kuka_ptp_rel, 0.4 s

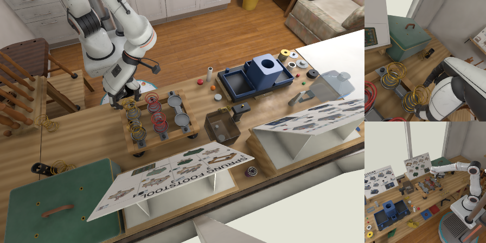R joints -26 14 108 -65 88 93, 553 85 202, -1 -3 -100, 23 -97 3, 36, tips 21 26 177, 21 103 178, 9 64 89, -14 60 80, -31 59 73. Torso joints 515. Base. Camera 1019 174 798, -44 14 -89, 35 93 -2

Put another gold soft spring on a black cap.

PTP_REL {A1 -0.03, A2 0.60, A3 0.57, A4 0.23, A5 -1.14, A6 1.24}
GRIP(20.5)
